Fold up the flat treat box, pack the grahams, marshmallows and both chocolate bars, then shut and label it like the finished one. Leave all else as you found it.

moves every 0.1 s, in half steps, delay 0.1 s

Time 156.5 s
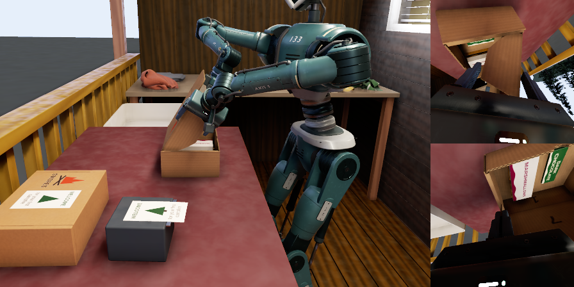C519 R487579576451587497504498400002e490510647 L483577514456565562415447496087e572521448

L496506506
L500506504
R500498498500498502519
R500498500
R500498502500500500519
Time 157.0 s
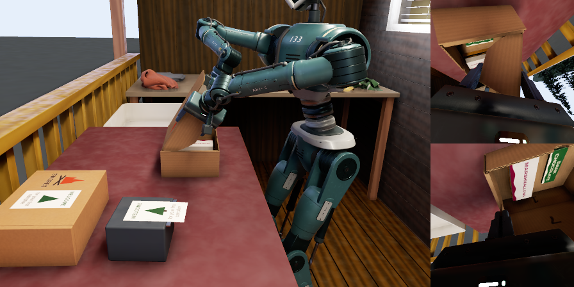C519 R487579576450587497504499400008e490510647 L482578515456565562415447495077e570521448

R504490506
R511478507500500500504
R519460511502494500500e509470515
R521448515506488498504e514464521
R507452520510480493500e517470537
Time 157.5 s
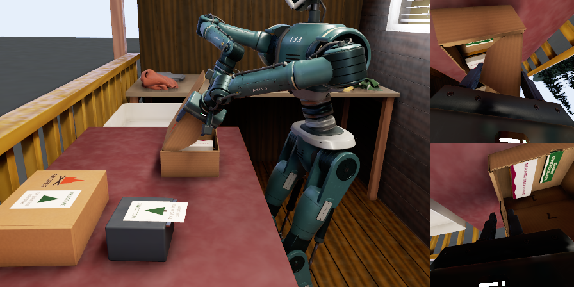C519 R490572578451587496507500400029e491507648 L482578515456565562415447495077e570522448

R494466526513472491505e519480547
R486474529515468491500
R488474529517466491504
R488474527517466491500
R486472525517468491506
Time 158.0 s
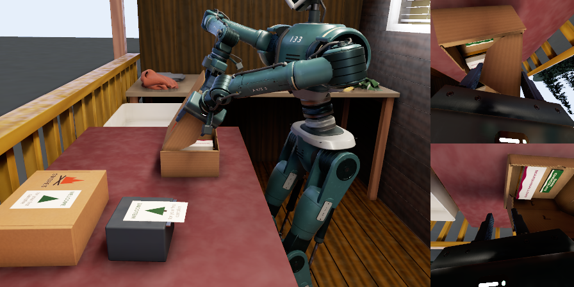C519 R489563585459591496534511407039e496501660 L482578515456565562415447495077e570522448

R483472521515468491500
R483472515513466491505
R483474509513466489500
R480474503511466487507
R480474495511464487500
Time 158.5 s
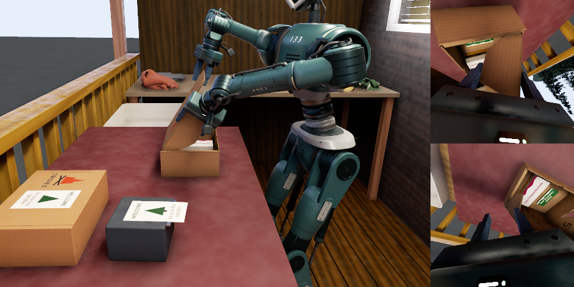C519 R484556590469595497562518423054e500500666 L482578515456565562415447495077e570522448

R477474490509464487506
R477474486509466487500e495490482
R477474486509466487507
R477472482507466487500
R477474480507466487505
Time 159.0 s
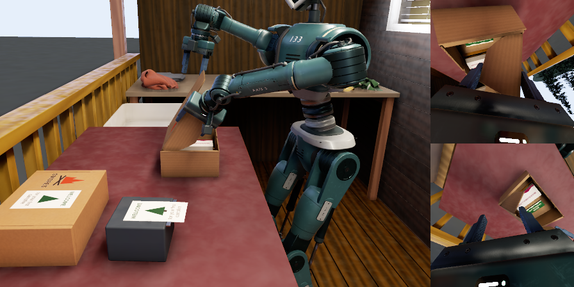C519 R479548586482598497585514449070e499499663 L482578515456565562415447495077e570522448

R478476473507464487500
R479478463507464487503
R486484441507466489500
R492494420505468492500e484492413
R497502402504470494500e487494403 Le496494502
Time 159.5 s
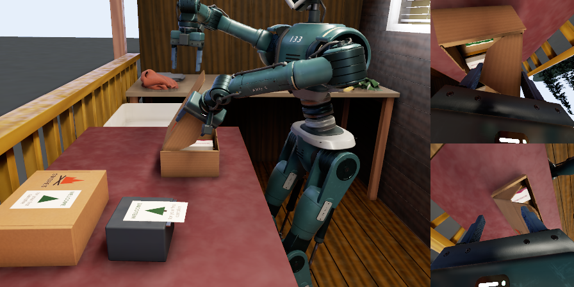C519 R474543575495600500598505479078e495498651 L482578515456565562415447495077e570522448

R499504396500472496500e491500396
R501506400500476496500e497506400
R502506412500480496500e504508410
R500504436500484498500
R499502462500490500500
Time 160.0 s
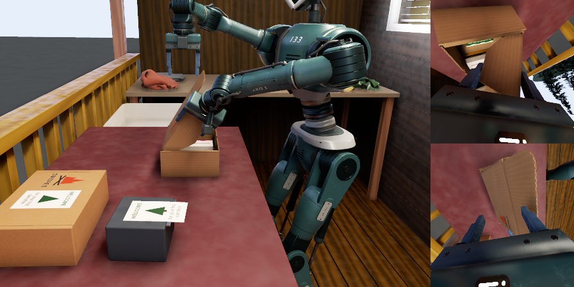C519 R474544550500600500600500502078e493498624 L482578515456565562415447495077e570521449

R499502484500496500500
hold
R498500500
hold
R502502500
R520514499
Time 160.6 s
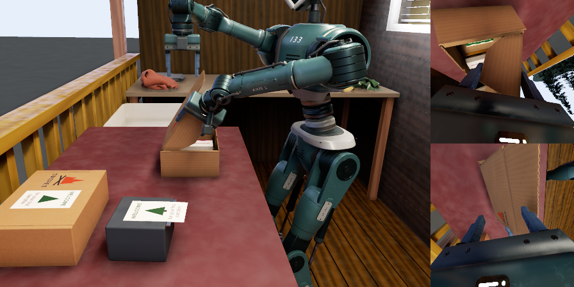C519 R474544547500600500600500505078e494499618 L482578515456565562415447495077e570521449

R538530497
R540544499
R534554500
R524560500500502500500e493518509
R514562499500502500493e492520505
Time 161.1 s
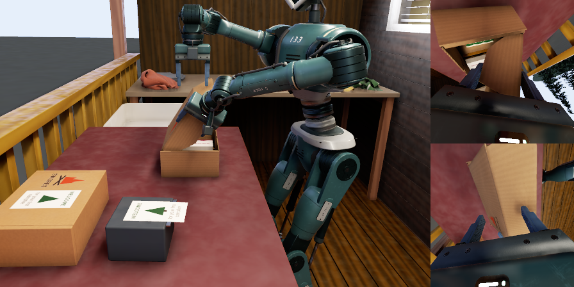C519 R483553546500600500600500505079e492502621 L482579515456565562416446496077e570521448

R504558500e492524503
R496554498500500502485e494522500
R488548499
R480542499500502504484
R478534500499502508500
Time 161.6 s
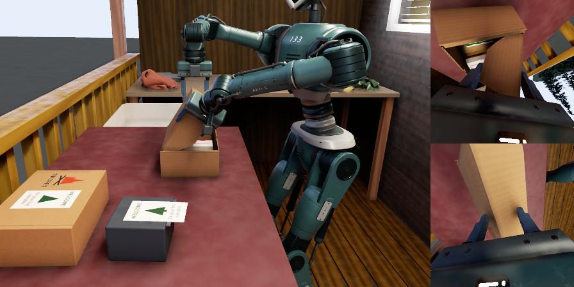C519 R484566546501600500600499505059e491507621 L482579515456565562415447495077e570521449

R478528500499500512500
R484524501
R490514501
hold
hold
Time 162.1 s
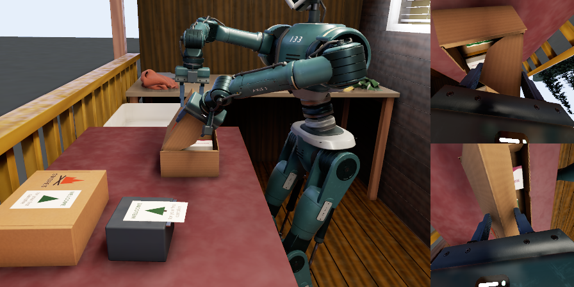C519 R481569546495600500600505505049e490509621 L482579515456565562416447495077e570521449

L500500502500502498513
hold
R496504500500500502497
R496504500500500502509 L498502498
L500500498500500500508
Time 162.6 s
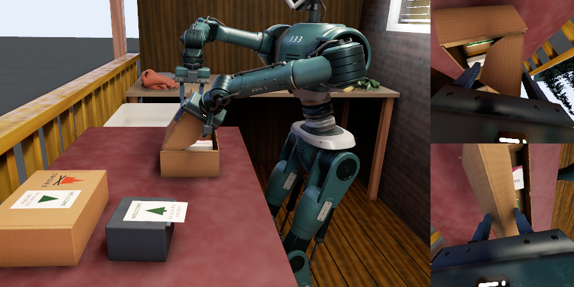C519 R481570546495600500600505505047e490509621 L482579516457565562415447496090e569521449

L504494494
L509486485
L520470471
R498506500500502502500 L529456456500498502491
R508516501501502514500 L525456450495492510500
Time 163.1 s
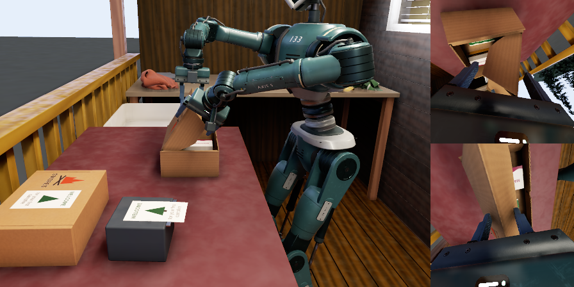C519 R481570546495600500600505505048e490509621 L485574511456565562415447496098e574521447

R520528503500500528500 L513466453489488519482
R526534502498500534500 L499478460488484523500
R524536502499500536500 L492490468486480527487
R522538502501500536500e508486475 L486496475484480529500
R520538503500500534500e510488467 L486496477484482529486
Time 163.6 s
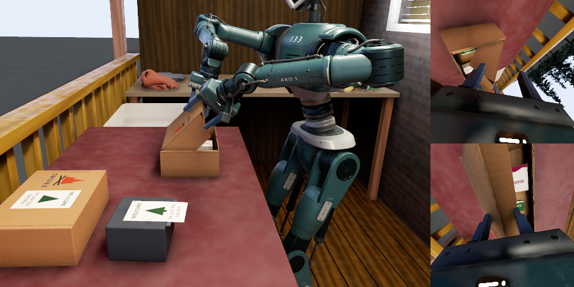C519 R486576546468595499595532504049e491506620 L486567500436560548428431491067e588520445

R516536501498500532500e510494465 L486496479486482527500
R514534501498500530500e509502461 L489496483488484525487
R510536501500500528500e511508457 L489498483488484523500
R510536501500500528500 L489496481488484525500
R510532501499500520510e506510474 L488496479488482525491e512538499
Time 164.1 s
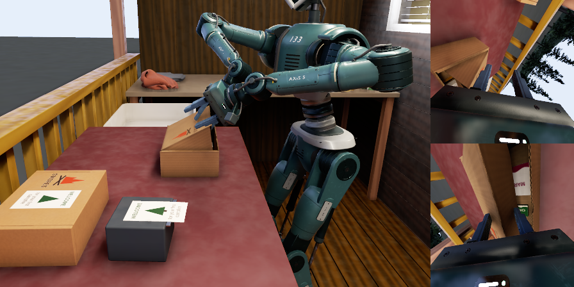C519 R491585547442582497581558504049e494505610 L483566495417547530448415492046e593523444

R512520501500500496500e500510494 L488496479488482525500
R514508501502500474519 L491496481487486521497
R514502501503500464500 L493494488491490517500
R516504501501500460510 L496498494495494510500
R518504499501500460500
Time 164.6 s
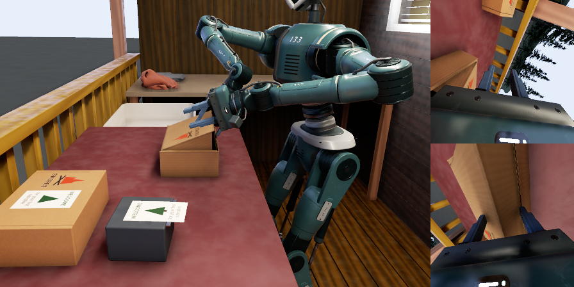C519 R495589547453588498588547504076e493508610 L481565491407533515466406495034e594529445

R516504501501500460500 L498498498
R514504501501500458500
R512506499501500458500
R510512499501500460500
R508518499502500466500
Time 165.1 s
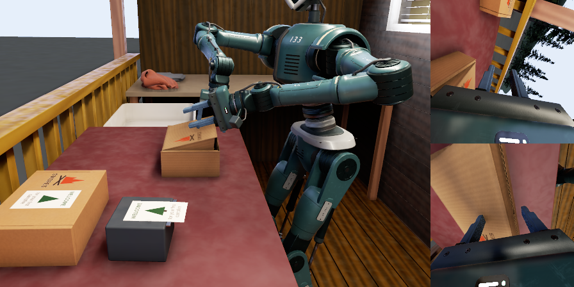C519 R498590547488599499599512504079e490514618 L481565491406532515467406495034e594530445

R506526500501500480500
R504528500
R502524500e500506498
R502518500
R502512500
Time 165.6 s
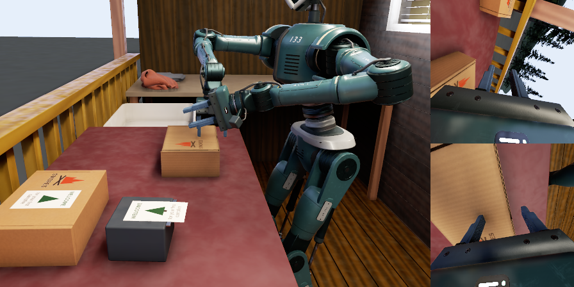C519 R499595547499600500600501504079e489520619 L481565491406532515467406495034e594530445

R502504500
R502490500
R494474504500500498490
R477458518
R458456535500500500473
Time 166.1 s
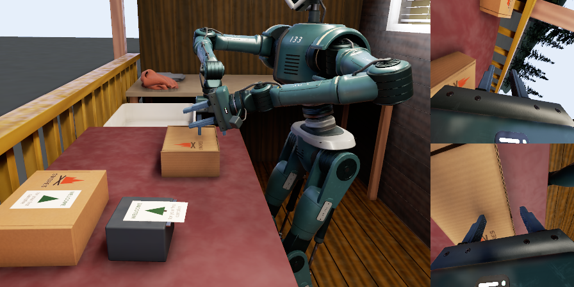C519 R498593548500600500600500504069e489519620 L481565491406532515467406495034e594530445

R440466552
R426476563500500500463
R421480568e501488566
R422482566500500500460
R430484559500500500466
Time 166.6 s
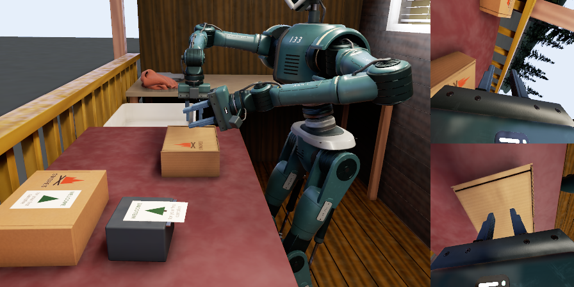C519 R480585563500600500600500504029e488515635 L481565491406532515467406495034e594530445

R441486550
R460490535
R477494520
R491498509
hold
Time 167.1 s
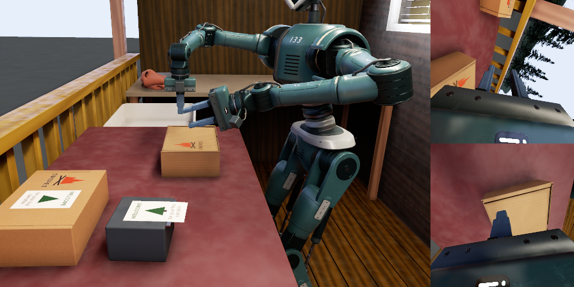C519 R469582573500600500600500504000e489515645 L481565491406532515467406495034e594530445

hold
hold
B496503501
B489510503
B481518504
B473525506
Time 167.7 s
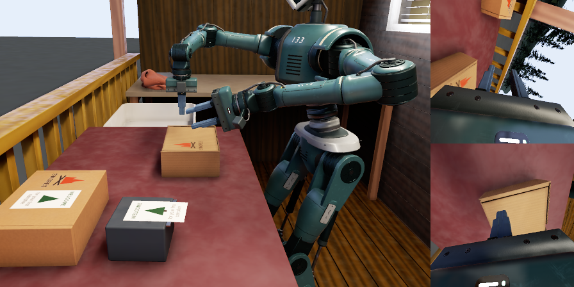C519 R472582571500600500600500505000e491515644 L484565489406532514467406495034e597530443

B468530507
B466532507
B467531507
B471527506
B477521505
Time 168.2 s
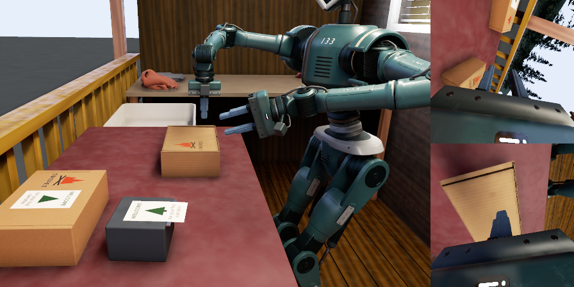C519 R493582557500600500600500507000e509515630 L508565475406532512467406494034e620530433

B485513503
hold
hold
hold
hold
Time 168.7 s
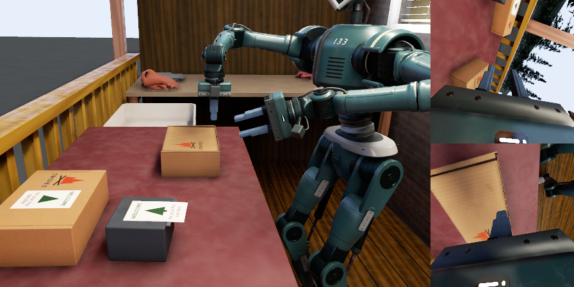C519 R500582553500600500600500508000e517515625 L515565471406532511467406494034e630530429

hold
hold
hold
L495502488
L490506473498498502500
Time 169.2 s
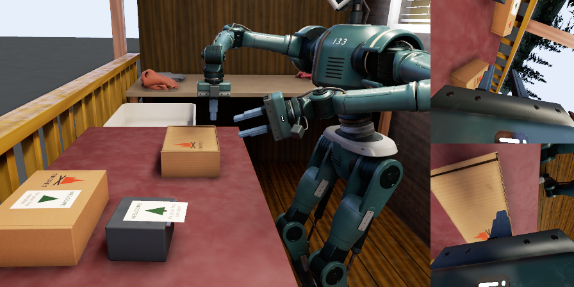C519 R500582553500600500600500508000e517515626 L514565471406532511467406494034e630530429

L481512451498498504500
L471518432496498506497
L464520414497496508500
L461520404497496508500
L461522402495496508500
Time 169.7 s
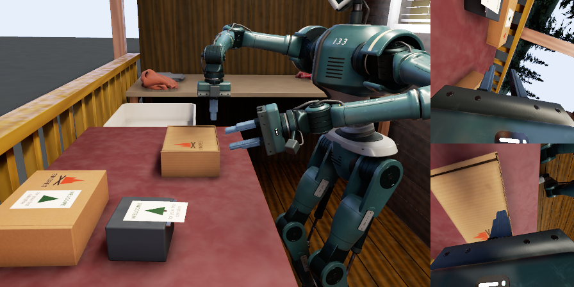C519 R500582553500600500600500508000e517515625 L507569454404527508472404496031e629532429

L461522404495496510500
L464524410497496508500
L468524418496496506500
L468530422497496508500
L470546422497494508500e467604538
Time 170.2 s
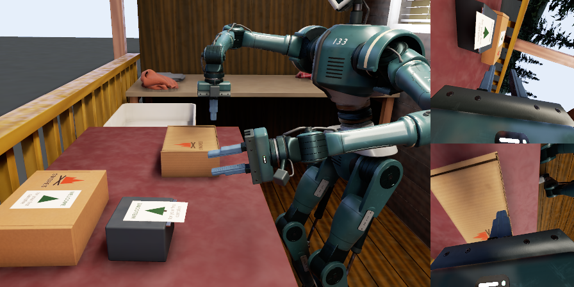C519 R500582553500600500600500508000e517515626 L497575430402521505479402499031e625546432

L477566435496494506500
L488578465
L495570488
L500548498
L500524498
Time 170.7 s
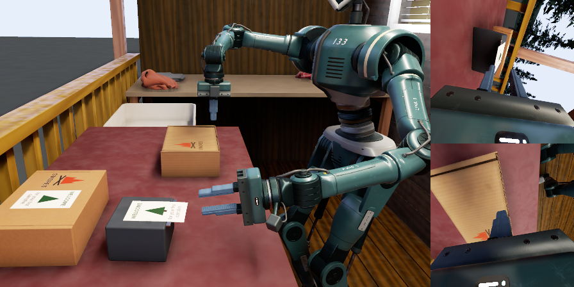C519 R500582553500600500600500508000e517515625 L494593420402518502482402501031e617569443

L500510500
hold
hold
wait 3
L498498500
hold
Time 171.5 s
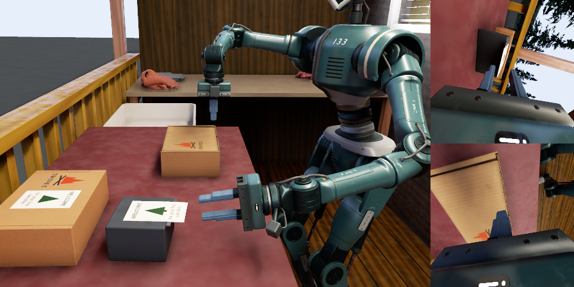C519 R500582553500600500600500508000e517515625 L494595420402518502482402501031e616571445

hold
hold
L486502503500500500495
L470506504500500500489
L458508503
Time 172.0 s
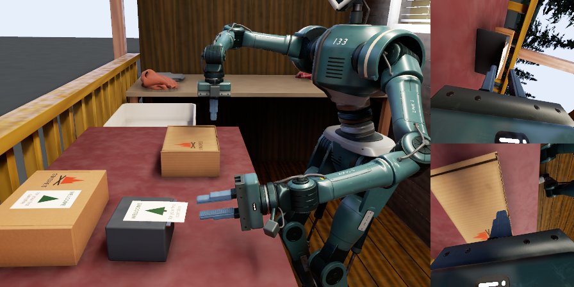C519 R500582553500600500600500508000e517515625 L491595420402517502483402501022e615571445

L458508501500500500494
L466506502
L478504502500500500486
L488500499
L494500500
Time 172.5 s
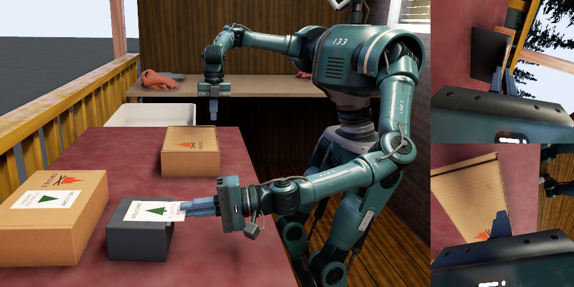C519 R500582553500600500600500508000e517515625 L483597420402517502483402501002e605572448

L496502500
hold
hold
L496496500
L496490500
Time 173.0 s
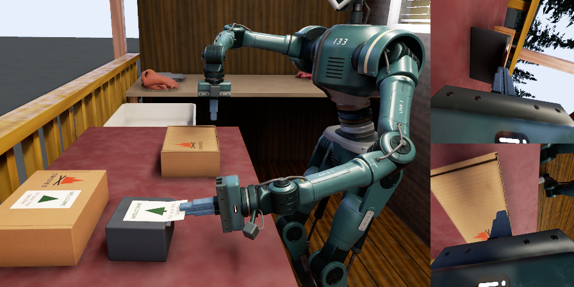C519 R500582553500600500600500508000e517515625 L483597420402517502483401501000e604572449

L500480500
L506470500
L514460499
L516450501
L516442499
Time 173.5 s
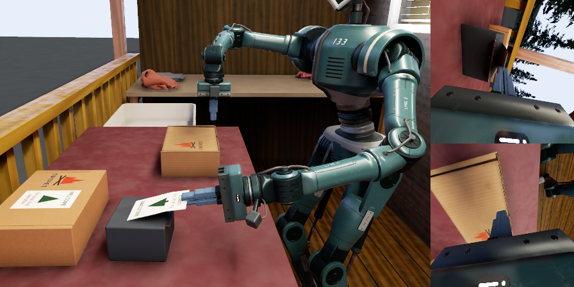C519 R500582553500600500600500508000e517515626 L484589420402517502483402501000e607568445

L516438499
L514452501
L510470501
hold
L500496500
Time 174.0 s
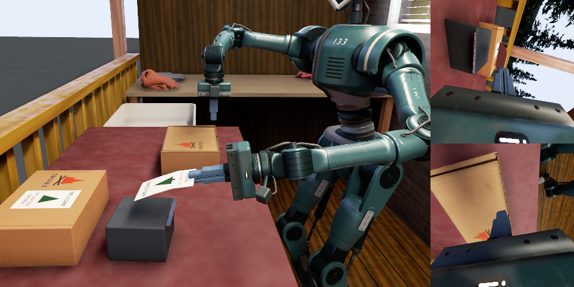C519 R500582553500600500600500508000e517515625 L488577420402517502483402501000e614558437

hold
hold
R490500507 L501500518
R475500516 L501500538
R454500529 L500498556500498500500
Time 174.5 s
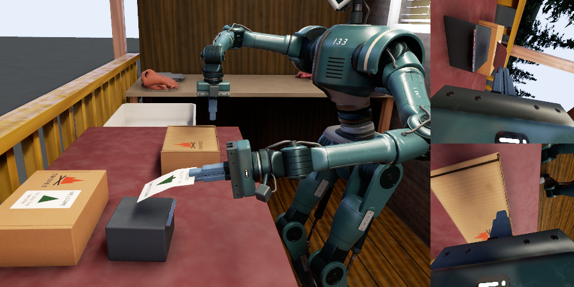C519 R498582554500600500600500508000e517515626 L488577423402517502483402501000e614558437

R435500543500502500500 L499498570
R419500552 L500500588
R414498556500502500500 L501502600500498500500
R418498554e500502506 L501502606
R427500547 L504504608500498498500
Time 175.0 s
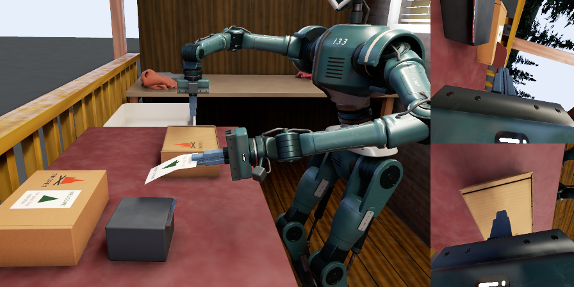C519 R479582566501600500600499507000e518518630 L488577445401517500483401500000e614548433

R446500534 L504504608
R465500520500502502500 L502504608500498498500
R485500509 L502502608
L502500608
R500500500 L502500608
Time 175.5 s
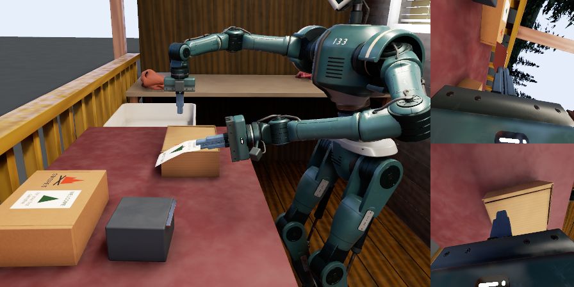C519 R469582573500600500600500506000e517519630 L489577474402518498482402500000e605547435

L502502610500498500500
L502500610
L502500608500498500500
L501502606e436528553
L502500608500498500500e434526559
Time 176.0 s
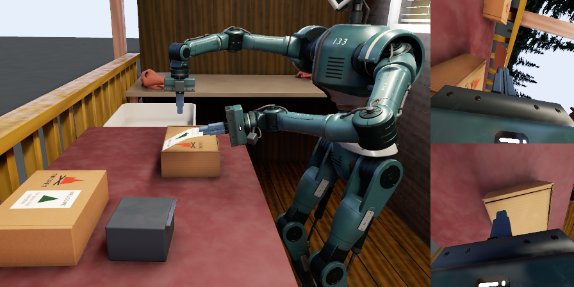C519 R469582573500600500600500506000e517518630 L489577503402517497483402499000e590555445

L500498608e435528569
L502502608500498500500e439530574
L502500608
L501500606500498500500
L503500594
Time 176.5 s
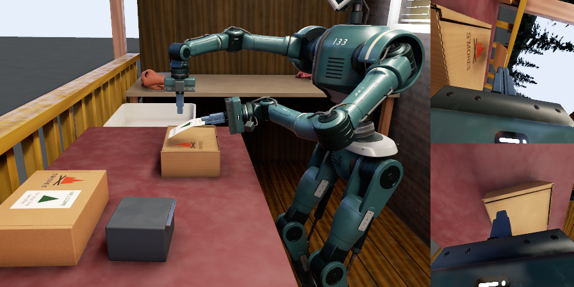C519 R469582573500600500600500506000e517519630 L490577532402517495483401499000e574563463

L501500578
L500500560e476504552
L501500544
L502500524
hold
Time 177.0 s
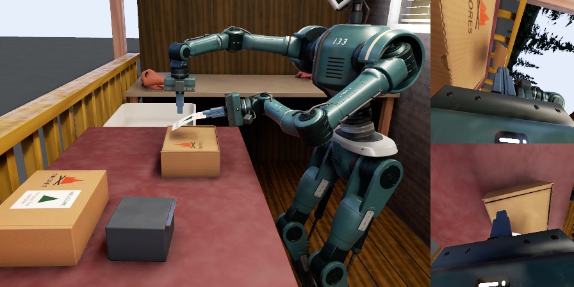C519 R469582573500600500600500506000e517518630 L490577549402517494483401499000e566566480

hold
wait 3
R498500500
hold
hold
hold
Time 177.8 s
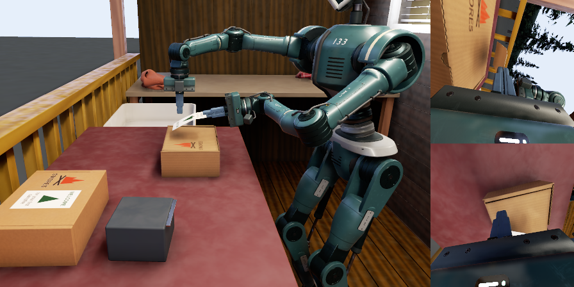C519 R469582573500600500600500506000e517519630 L490577550402517495483401499000e566566481

R501504484 L500518502
R502510468 L502536504
R503516454 L504538504
R502520446 L504530502
R504520440 L506526500
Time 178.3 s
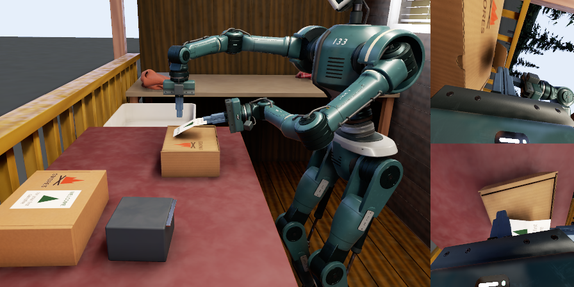C519 R469585565500600500600500506000e517520625 L491583550402517495483401499000e567569482

R504520440e498508442 L510526499
R504520440 L510526499
R504520446 L508528499
R501522464 L504526500
R499522484 L502522500
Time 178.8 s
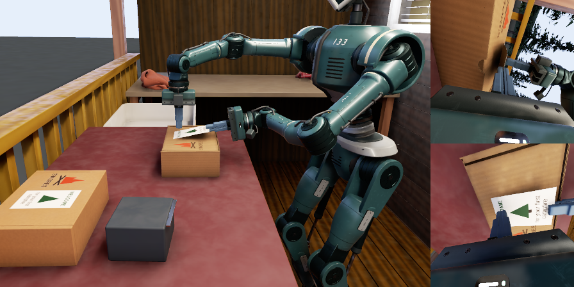C519 R470590550500600500600500506000e516523610 L493591550402517495483401499000e569573482

R500522496 Le498498504
R500520498 L500504502
R500516500
R500514500
R500512502
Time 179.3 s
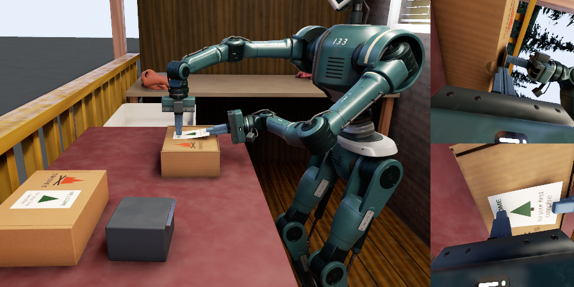C519 R470595549500600500600500506000e516527607 L493593550402517495483401499000e570573482

R500510500
R500510500
hold
hold
L500496500500500500514
L502492500
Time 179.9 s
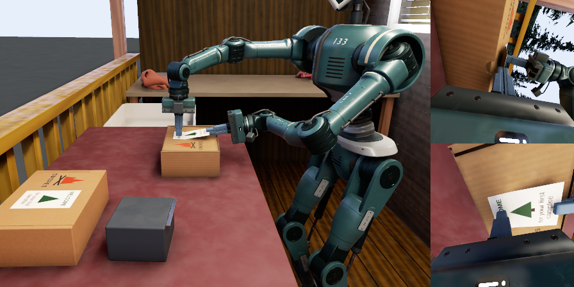C519 R470596549500600500600500506000e516527607 L493593550402517495483401499001e570573482

L514492501
R500508500 L530494502
R498496502 L550494504
R504484502500500500520 L556492502500500498506
R534480502 L554490502
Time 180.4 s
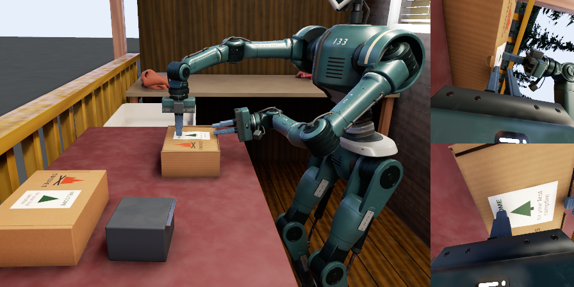C519 R470595549500600500600500506000e516527607 L501591551402517495483402499018e571574481

R566486503500500500522e497474546 L546490503e508506497
R573498505 L526496502e502502500
R560508504 L508498501e500500502
R534516502 L500500500e500500502
R514520501 Le500500502
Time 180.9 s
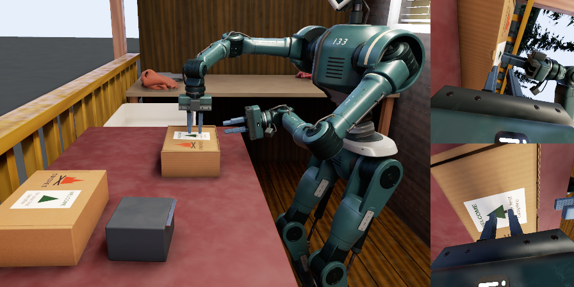C519 R485594550499600500600501506025e516522616 L508589551402518495482402499020e573575480

R504520502
R500514500
R500512500
hold
hold
hold
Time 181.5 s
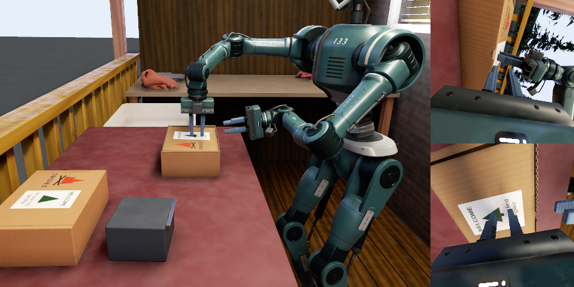C519 R486596550499600500600501505024e516523617 L509589551402518495482402499020e573575480

hold
L498502500
hold
L498502500
hold
L498502498
R500510500500500498505 L498502496500500500509
R500502500 L499500486
R498490502500498498515 L500496472500500500528
R491468517 L500490450
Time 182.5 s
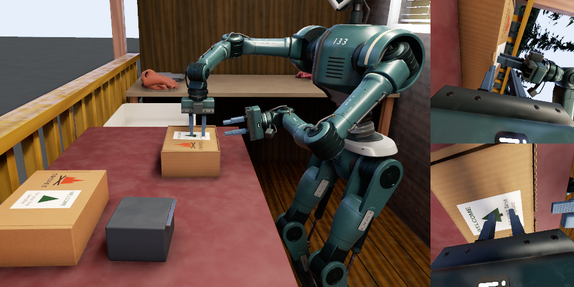C519 R486596550500600500600500505033e516523617 L509589549402518495482402499033e574575479

R488450535500500498512 L503488436500500500522
R484448559 L504490444e518478449
R477454576500500500512 L503494462e512482465
R474458586 L501496482
R474458586500500500509
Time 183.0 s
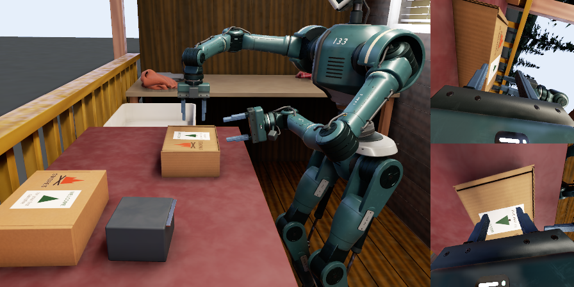C519 R481584564500600500600500506060e517518627 L509587536402518495482402499060e578571467

R477460576e516482555
R481466566e515480543
R487478547
R492486529
R495494512
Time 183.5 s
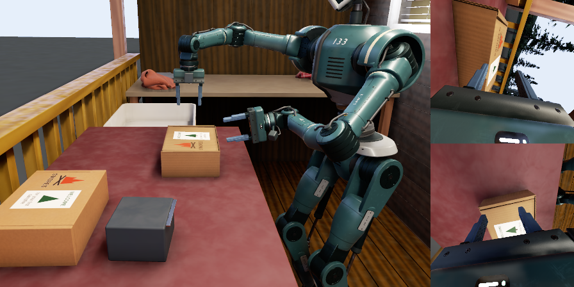C519 R476576581500600500600500506067e521514641 L509587536402518495482402499060e578571466

R498498504500500500503
R500500500
hold
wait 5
L502500500
hold
